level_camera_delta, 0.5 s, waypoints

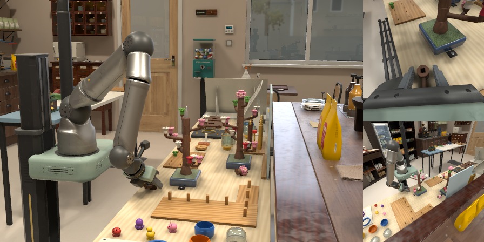R -97 508 1406, 40 64 66, 86 0 -52, 44. Camera 526, 0 19 98, 100 0 0

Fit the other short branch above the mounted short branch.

R500500501500501500456
